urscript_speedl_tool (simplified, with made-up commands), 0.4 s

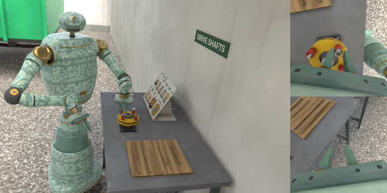R -265 779 1191, 58 71 -40, -57 0 -82, 33. L -75 756 1407, 0 100 0, -98 0 18, 26. Base. Camera 890, 4 40 91, 100 -10 0

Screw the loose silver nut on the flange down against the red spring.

right: speedl(in_tool([0.000, 0.000, 0.000, 0.00, 0.00, 0.00]), a=5)
right: rq_move(179)
left: speedl(in_tool([0.000, 0.000, 0.002, -0.01, 0.00, -2.18]), a=5)
left: rq_move(194)
set_base([0.000, 0.000, 0.000])
